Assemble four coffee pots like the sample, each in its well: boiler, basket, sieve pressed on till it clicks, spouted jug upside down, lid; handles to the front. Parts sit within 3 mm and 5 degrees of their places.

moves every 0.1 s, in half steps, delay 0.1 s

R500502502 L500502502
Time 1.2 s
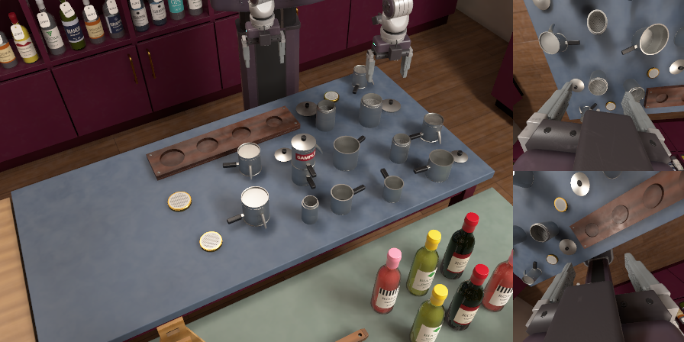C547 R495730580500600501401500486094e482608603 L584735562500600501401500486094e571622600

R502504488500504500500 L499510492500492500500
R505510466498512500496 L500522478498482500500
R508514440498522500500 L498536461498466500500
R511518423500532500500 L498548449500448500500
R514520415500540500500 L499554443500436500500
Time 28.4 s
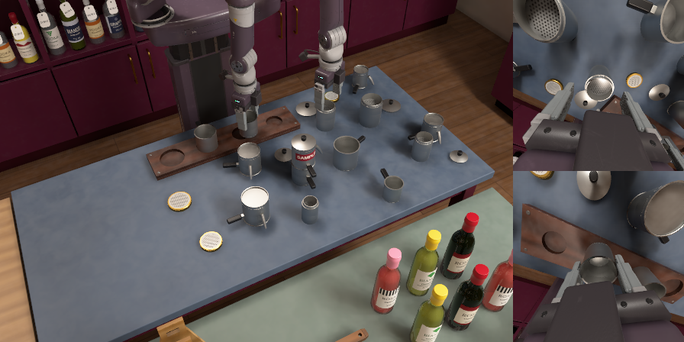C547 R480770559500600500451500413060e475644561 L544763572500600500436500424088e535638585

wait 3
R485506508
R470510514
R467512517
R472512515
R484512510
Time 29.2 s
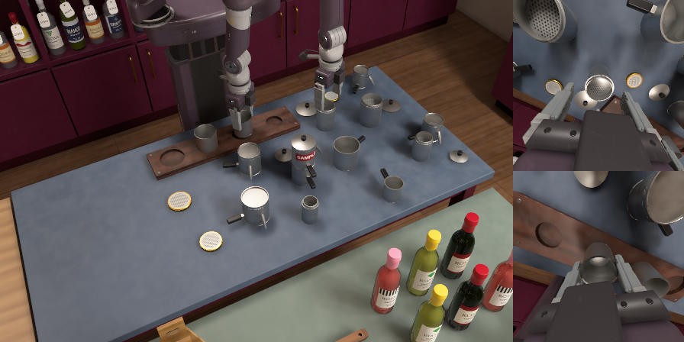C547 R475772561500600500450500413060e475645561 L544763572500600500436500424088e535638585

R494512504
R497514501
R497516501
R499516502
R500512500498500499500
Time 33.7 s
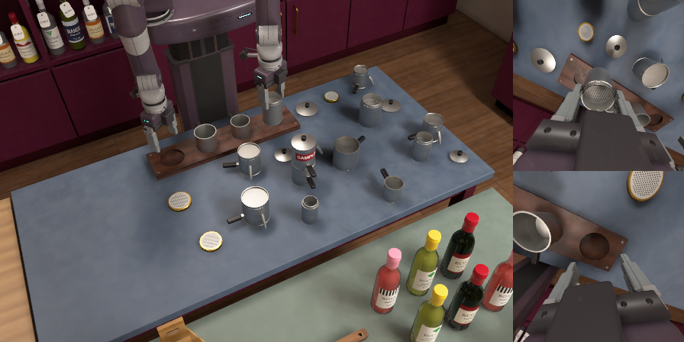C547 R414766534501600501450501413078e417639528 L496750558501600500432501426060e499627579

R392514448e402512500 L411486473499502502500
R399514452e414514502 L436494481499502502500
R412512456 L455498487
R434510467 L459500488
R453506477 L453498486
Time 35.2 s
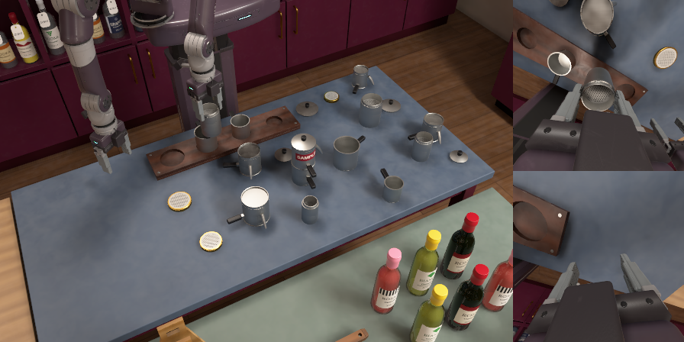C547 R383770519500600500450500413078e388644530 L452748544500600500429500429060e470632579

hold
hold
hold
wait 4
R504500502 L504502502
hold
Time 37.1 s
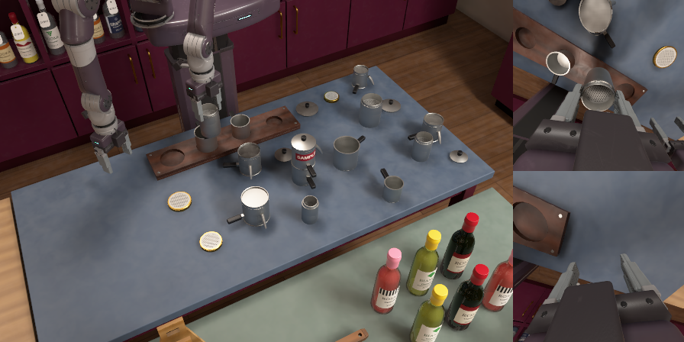C547 R384769519500600500450500413078e388644530 L452748545500600500429500429060e469633579

L478510522
L473512527
L478512522
L488514514
L497514505
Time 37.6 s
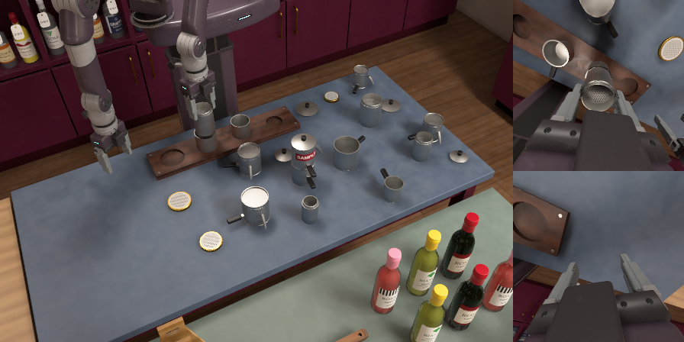C547 R384769519500600500450500413078e388644530 L447750549500600500429500429060e466634580

L500514500
L500516500
L501514503
L501508503
L502504501
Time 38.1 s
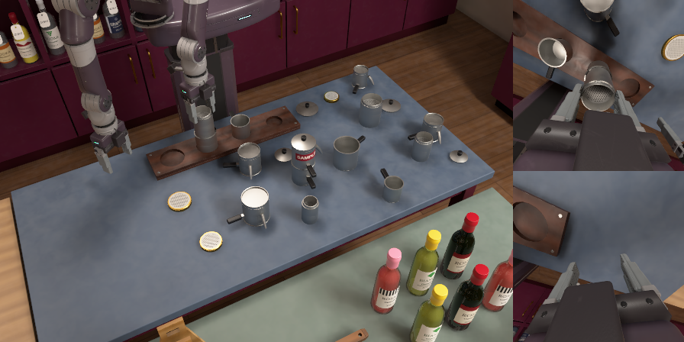C547 R384769519500600500450500413078e388644530 L446754549500600500429500429060e464636579

hold
hold
hold
L501518503
L501538503
L501552503
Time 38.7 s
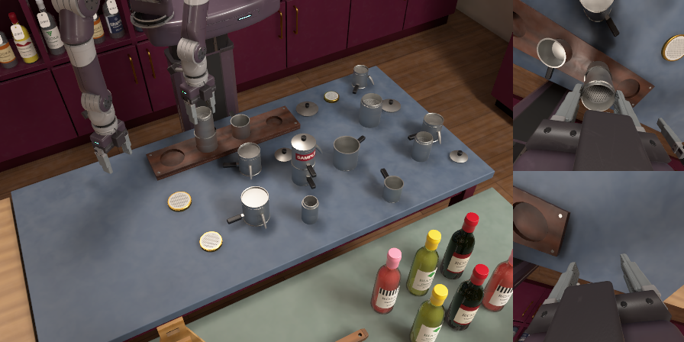C547 R384769519500600500450500413078e388644530 L446755549500600500429500429060e464638579

L502554501
L501550503
L501540503499500502518
L501524503
hold
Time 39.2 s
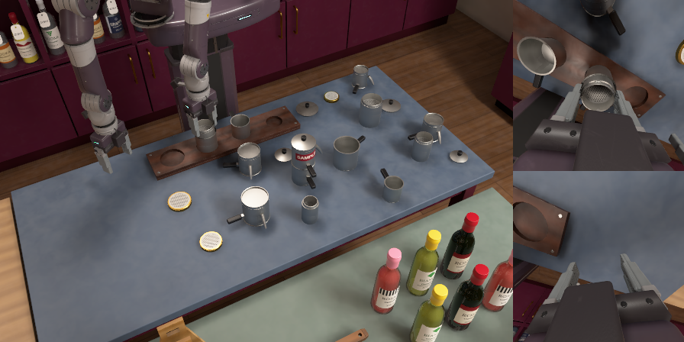C547 R384769519500600500450500413078e388644530 L446767550500600500429500429060e462648576

hold
L500498500
L500484500
R505500503 L502470501
R523496503500504500500 L510458503
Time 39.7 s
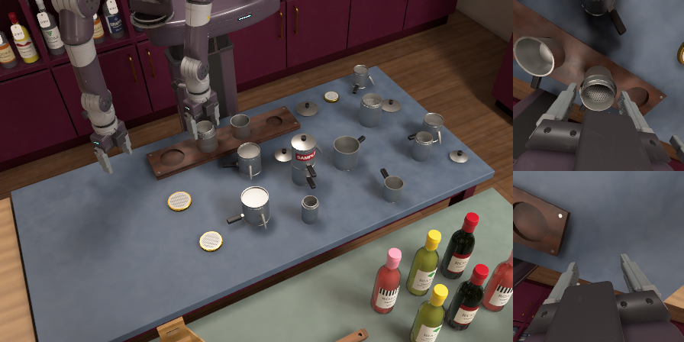C547 R384770519500600500450500413078e388644530 L446768549500600500429500429078e462648576

R545490504500508500504 L522456504
R573484505500514500500 L550472507
R596478505500518500503 L576490509501502498500
R612476504500522500500 L601500508
R617474503500528500504 L617504507500504500500
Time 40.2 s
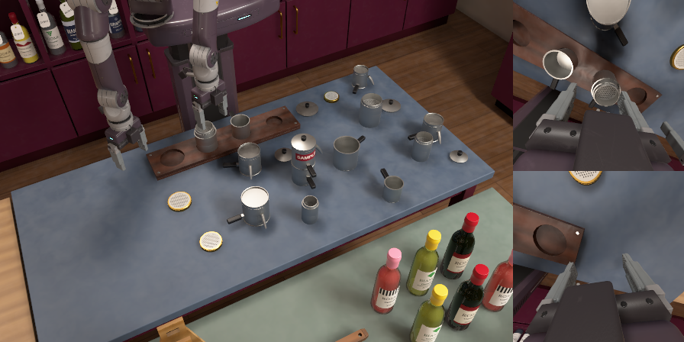C547 R398766520500600500442500418085e400640528 L456759550500600500429500430078e469639576

R619472504500530500500 L626506507500504500500
R622470503501532498503 L628506504499504497500
R622470503501534498500 L628508499499506497500
R623472501501536498500 L627508496
R623472501501536498500 L628508495501504498500
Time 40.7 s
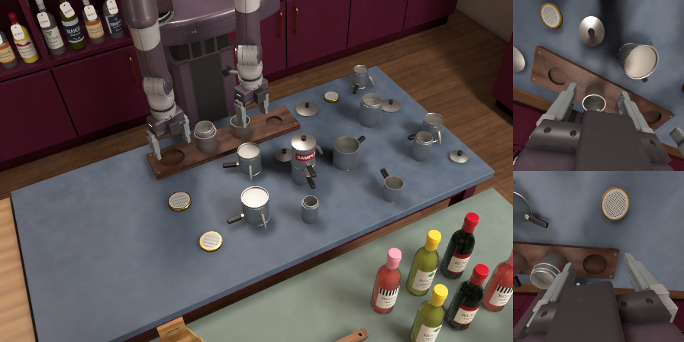C547 R429759521499600500422499437092e427633529 L488760550499600500426499433078e491637572

R623470501501536498500 L628508490501506498500
R623468499502536501500 L626506485499506497500
R623468499501538503500 L625506482499506497500
R621472504500538500500 L627508479499506497500
R620474506499536497500 L626508476499506497500
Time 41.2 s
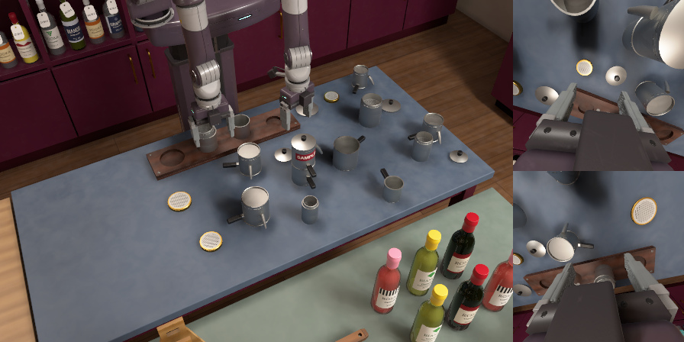C547 R460752522499600500406499467092e450628539 L520762546499600500423499436078e515640572

R620472506499534497500 L623508472499504497500
R620472506501534498500 L623506470499504497500
R618474505501532498500e547516532 L623506465501506498500
R613476507501528498500e545522527 L620506462
R597482506501524498500e537524521 L611508462499504497500
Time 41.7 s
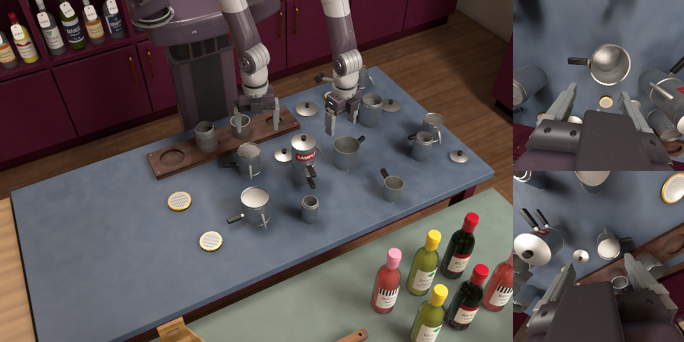C547 R491744523499600500400499498092e464629549 L553763538499600500420499440078e534649573

R576488504499518497500e529524514 L597506466
R552494504499512497500e520520510 L574504472499502497500
R535498502501506498500e513518504 L551502479
R533504501501506498500e514522503 L526502488
R537510503499508497500e519528503 L509502496
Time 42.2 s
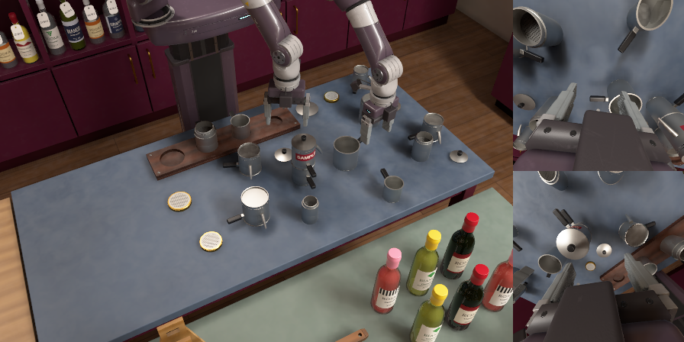C547 R510741523499600500401499513092e471635553 L576764530499600500418499442078e545664574

R532514503499506497500e516528504
R525516504501504498500e515528501
R521520504500504500500e513530500
R520522501e513530500
R511516501498502499500e507520499
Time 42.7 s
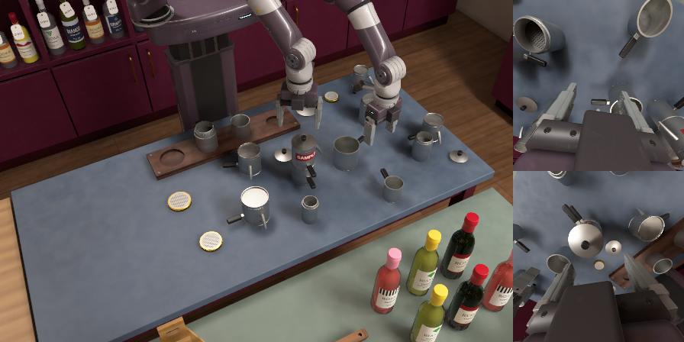C547 R518745524499600500402499518092e476642554 L577764529500600500419500442078e545666574

Re503506499
Re500500500
Re501500498
Re501504498
Re501504498
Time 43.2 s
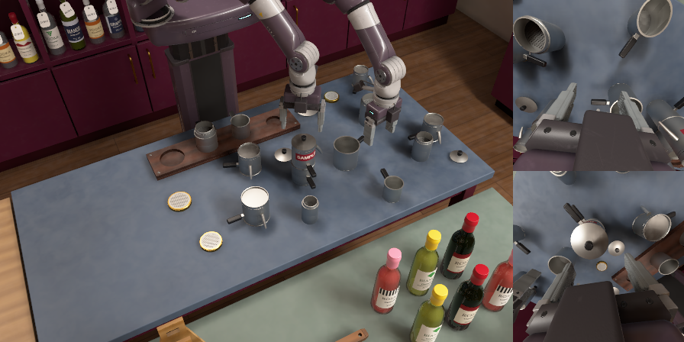C547 R520747524500600500402500519092e476645554 L577765529500600500419500442078e545666574

Re501502498 L497500501
Re501504498 L496500500
Re501502498
Re501502498
Re501502498
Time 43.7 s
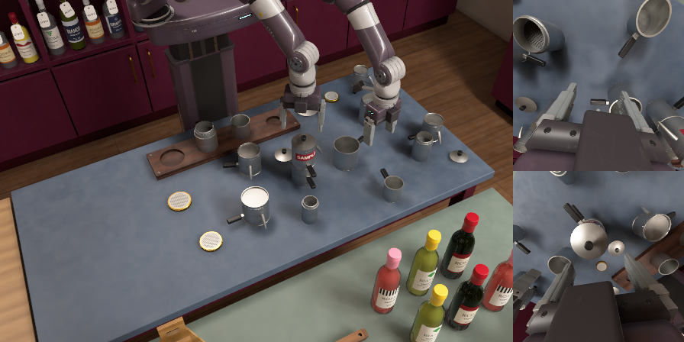C547 R520747524500600500402500519092e476645554 L576765529500600500419500442078e545666574

Re501502498
hold
hold
B501504500
B505515500
B510529499
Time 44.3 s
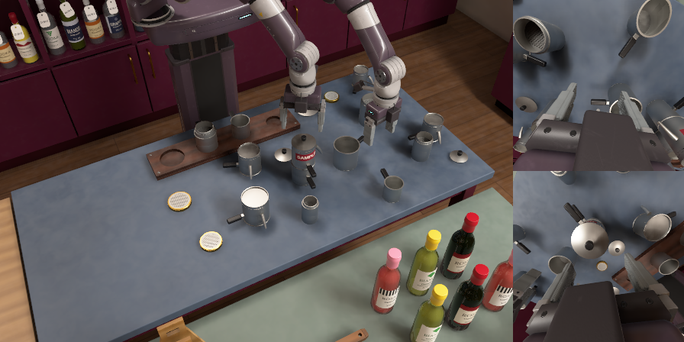C547 R520747524500600500402500519092e477645554 L577764529500600500419500442078e545666574

B514542499
B516550499
B517552500
B515547500
L496498500 B512538500
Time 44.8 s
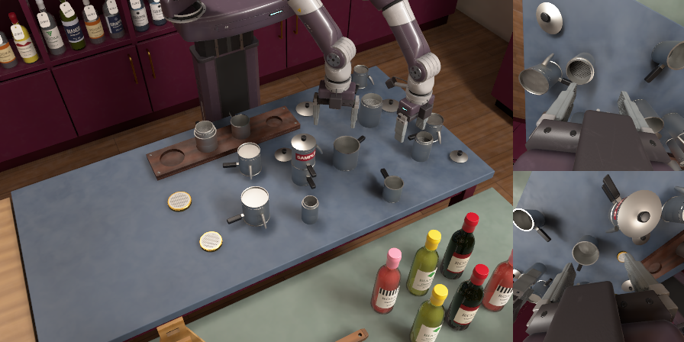C547 R543747526499600500402500519092e499645557 L600765532499600500418500442078e568666577

R493500501501500498500 B508524499
hold
hold
hold
hold
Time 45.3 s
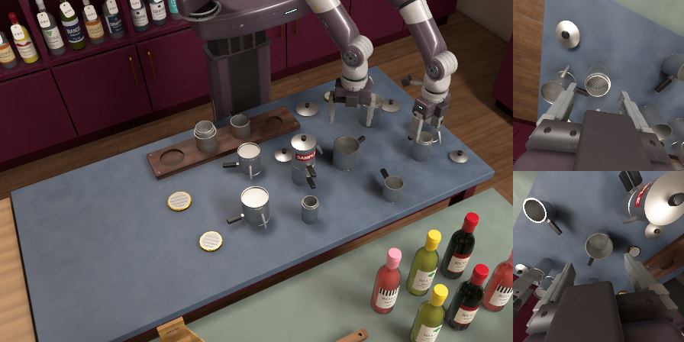C547 R554747528500600500402500519092e511645558 L610764532500600500418500442078e579665578

hold
hold
hold
hold
R480494490500498500500 L508498515
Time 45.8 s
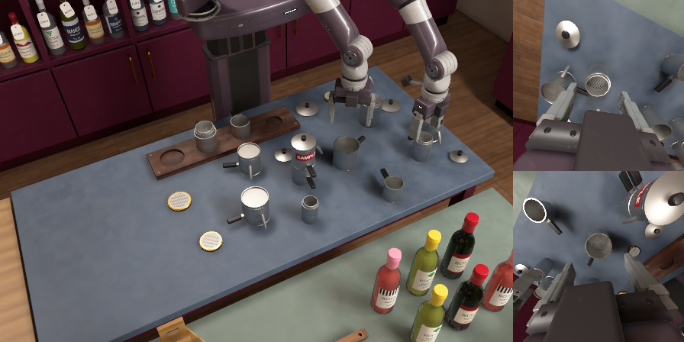C547 R554747528500600500402500519092e511645558 L611765533500600500418500442078e579666578

R460486478500496500500 L522496529
R437480464500494500500 L530494539
R424476456500494500500 L533496545
R425480458500494500500 L529498541
R435488465500494500497 L523500534501500498500
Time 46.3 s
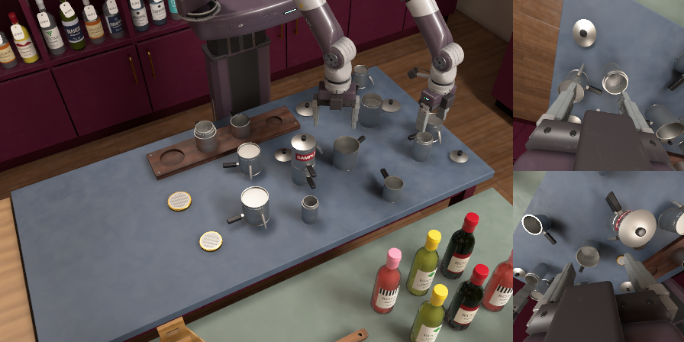C547 R541742520501600500401501515092e504638553 L618763541500600500418499442078e583663582

R452494474499494502500 L526502537
R467498481499496502500 L531502545
R465502480499496502500 L531504545
R452506474500494500497 L525504535
R439508465500492500500 L513502520
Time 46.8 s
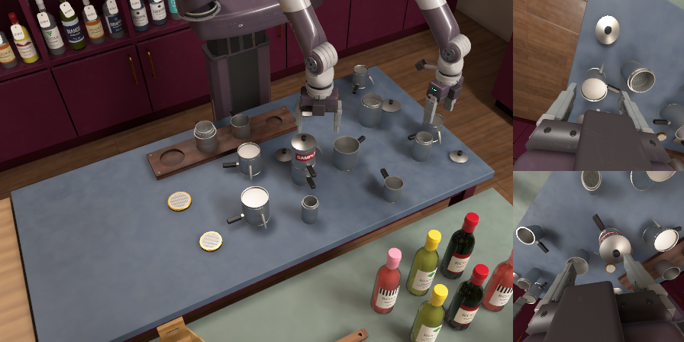C547 R529741513500600500401500510086e497634549 L626764551500600500418500442078e588661587

R434510463500492500500
R445510471500492500500
R461508479
R465508480499496502500
R456510476499494502500
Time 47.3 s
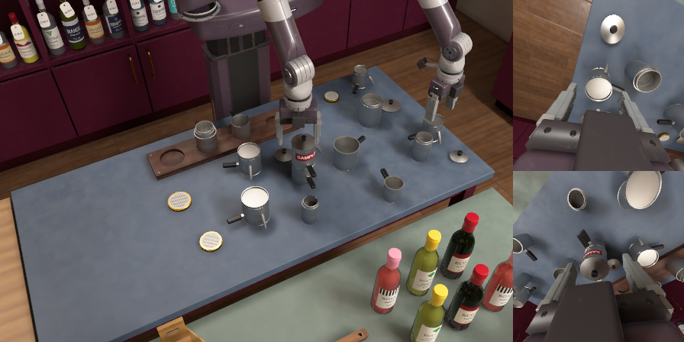C547 R516743505501600501400501504086e489634542 L627764552500600500418500442078e589661588

R437520464497490501500 L499500502
R420528454498488499500
R409538446500488500500
R401546442500488500500
R399550443499488502500
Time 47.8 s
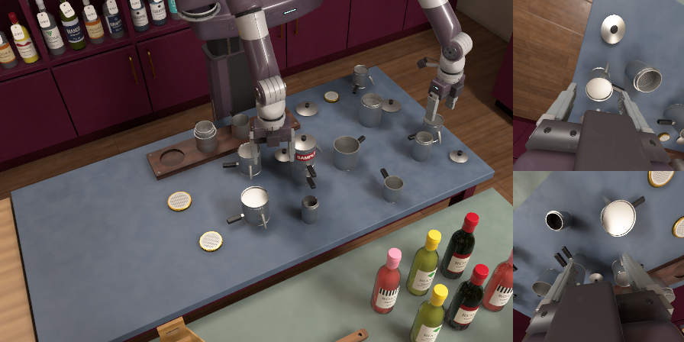C547 R496750493501600501400501494086e480638534 L627764552500600500418500442078e589661588

R401550444499488502500
R409546448497490501500
R422542455497494501500
R443534467497496501500
R461524479
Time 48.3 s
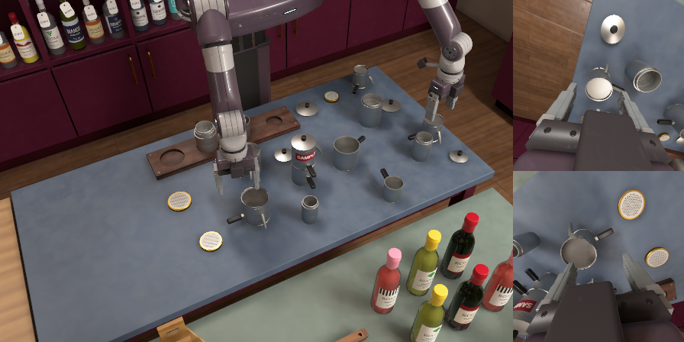C547 R475761481501600501401501486086e465651525 L627764552500600500418500442078e589661588

R480512490499498502500
hold
R500502500
hold
hold
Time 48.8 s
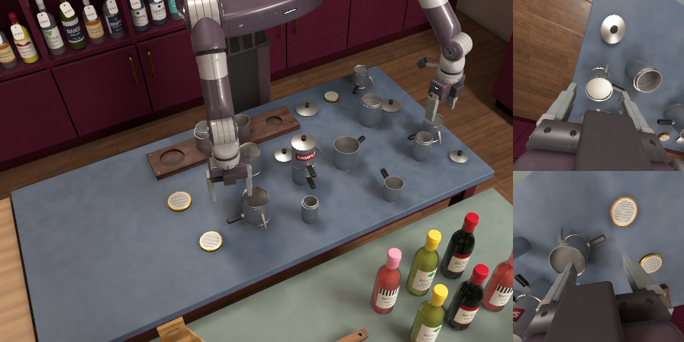C547 R470765478500600500401500484086e461656523 L627764552500600500418500442078e589661588

R499500502
hold
hold
R496500503
hold
L498500504
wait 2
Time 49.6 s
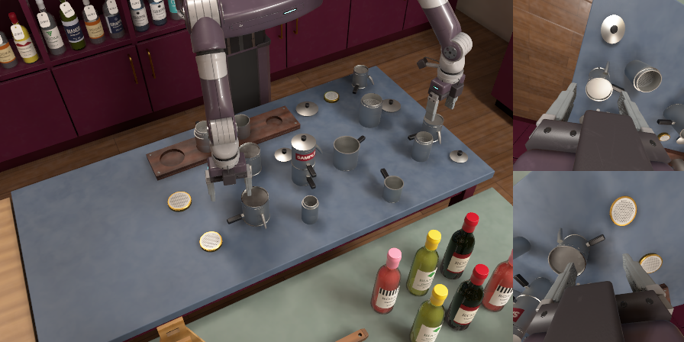C547 R469765478500600500401500484086e461656524 L627764553500600500418500442078e589661588

B502496500
B508485500
B515471501
L494500495 B520460501
B522456500
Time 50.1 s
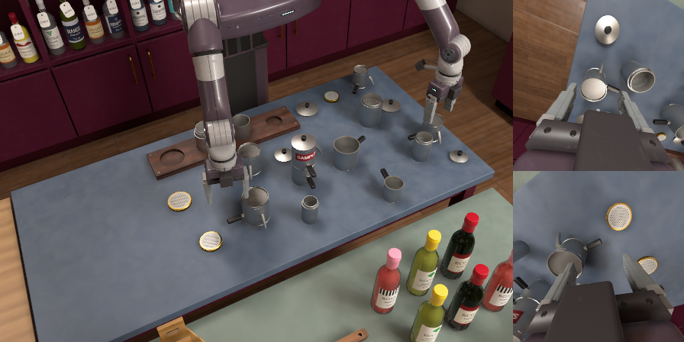C547 R466764474499600500401499484086e457656518 L623764548500600500418500442078e586661583

B520461500
B514474500
B505489500
hold
L504502509
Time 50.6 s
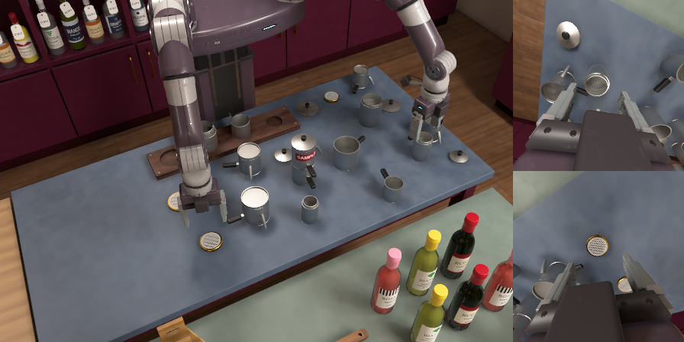C547 R454765457500600501401500484086e446655503 L611764532501600501418501442078e574660569

hold
hold
hold
R499500502
hold
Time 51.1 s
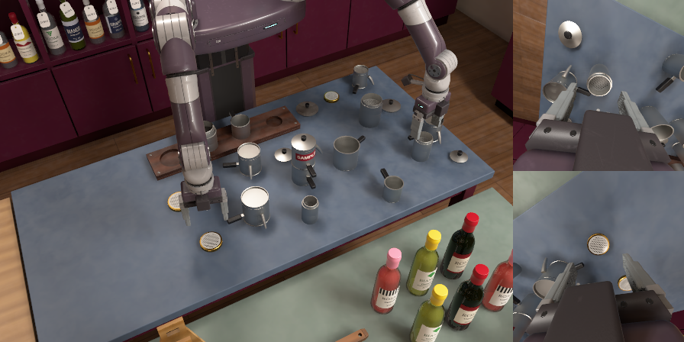C547 R454765458500600500401500484086e446656504 L612764533500600500418500442078e574661569

hold
hold
R499506502 L500504500
R500524500 L502520496
R499544497 L503538495
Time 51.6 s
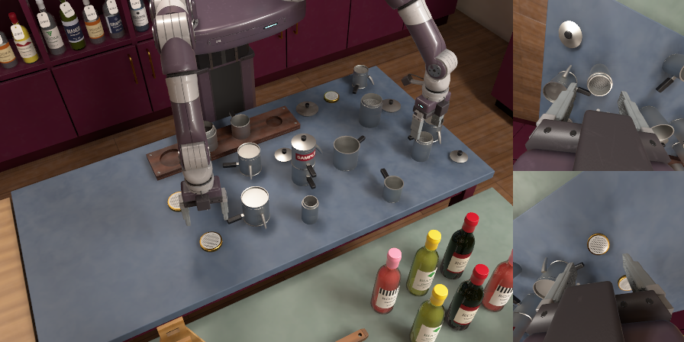C547 R454765458500600500401500484086e446656504 L612764533500600500418500442078e574661569

R499560497 L503546495
R499568497 L501540498498500499460
R499570497 L499524502498500499460
R499566497 L499508502500500500460
R498558499 L499504502500500500490
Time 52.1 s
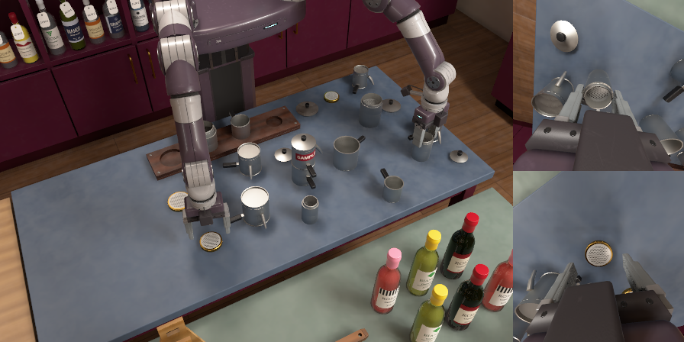C547 R455780457500600501401500484086e446671503 L612773532500600500418500442053e575670569

R500548500498500499460 L499504502500500500490
R500528500498500499460 L499504502500500500490
R500508500498500499460
R499504502500500500490
R499504502500500500490 L499502502
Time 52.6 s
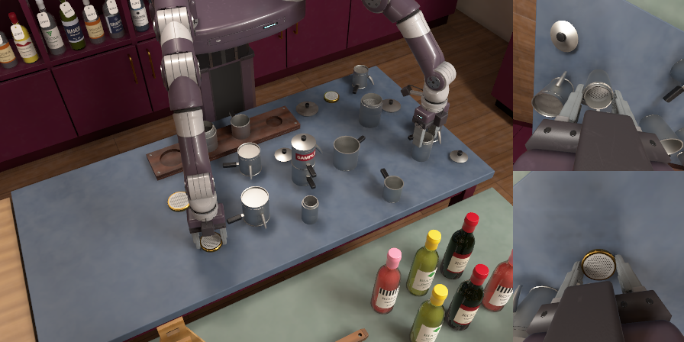C547 R454789457500600500401500484061e446682504 L612773532500600500418500442053e575671568

R499504502500500500490 L496490503
L492474503
L475460505
R499502502 L451454509
R499494502 L424452514
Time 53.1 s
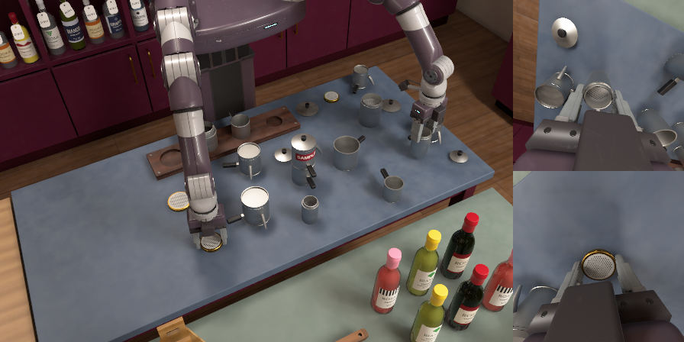C547 R455789457500600500401500484061e446682504 L609767533500600500418500442053e574664568

R499480502 L404452517
R499460502 L394452521
R499446502 L388452523
R499438502 L386456524
R499436502 L386462522
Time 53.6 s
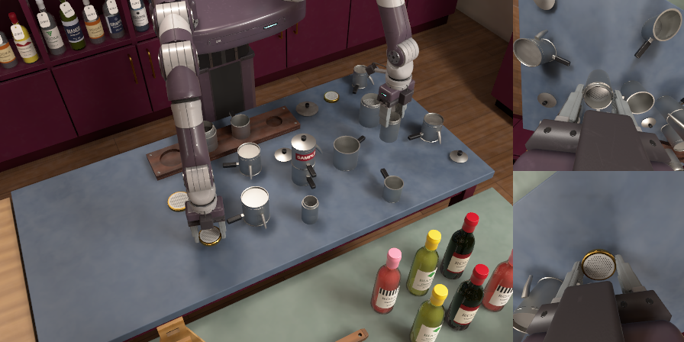C547 R455782457500600500401500484061e446674503 L586756537501600500418501442053e562641568

R499446502500500500500 L394472521
R499462502 L403482519
R499482502 L425492516
R499494502 L445498511
L458500508
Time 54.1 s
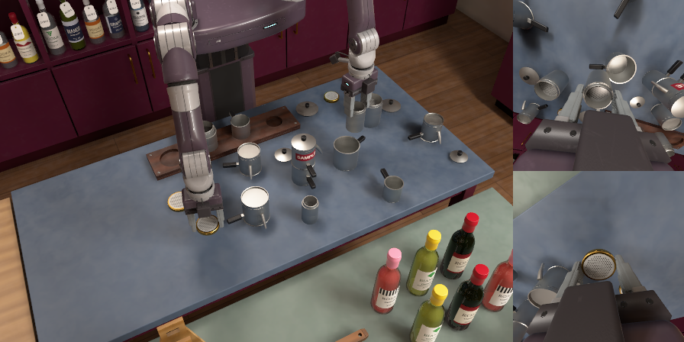C547 R454770457500600500401500484061e446662503 L559749542501600500418501442053e547628568

L461500507
L445502513
L425504516
L403504519
L389506521
